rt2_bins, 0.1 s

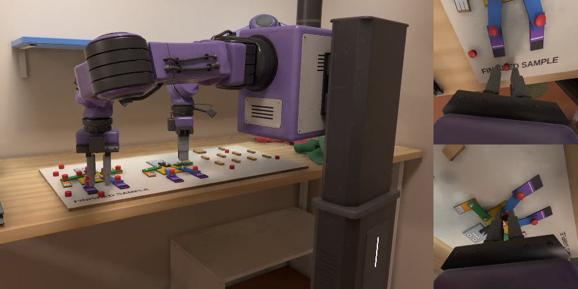R 387 127 59, 0 0 -100, -86 51 0, 15. L 333 425 50, 0 1 -100, -51 -86 -1, 24. Base. Camera -518 834 321, 72 -67 -19, -68 -73 1

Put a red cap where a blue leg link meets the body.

0 128 128 126 128 128 128 255 128 128 128 128 128 128 190 128 128 128
